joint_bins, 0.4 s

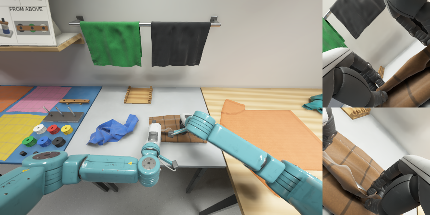R joints 48 25 -55 113 12 -91 59, 517 -101 799, 3 0 -100, 100 -2 3, 5, tips 15 37 124, 21 57 126, 4 57 125. L joints 57 20 -93 108 -30 -90 93, 515 21 801, 62 0 -79, -79 1 -62, 7, tips 15 -37 123, 21 -58 125, 4 -60 125. Torso joints 233. Base. Head 0 45. Camera 180 0 1290, 71 0 -71, 0 -100 0

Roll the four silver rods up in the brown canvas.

130 128 128 129 129 126 126 64 128 126 128 128 129 127 128 131 128 129 128 129 130 129 127 126 64 128 129 128 128 126 128 128 127 128 128 128 128 128 128 128
